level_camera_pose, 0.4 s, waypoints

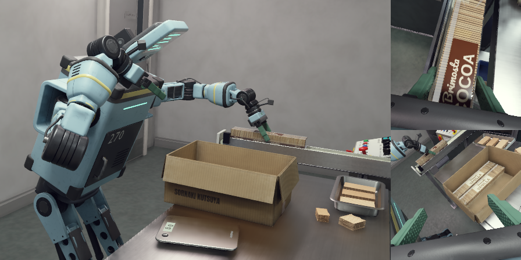R -122 203 1421, 63 58 52, 57 12 -82, 110. L 362 467 2021, 54 81 -22, -37 0 -93, 67. Camera 575, 1 22 98, 100 -6 0
R469551605563558552557512418110 L590617755554581478463500407067

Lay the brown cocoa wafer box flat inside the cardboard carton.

L590617755554581478463500407064
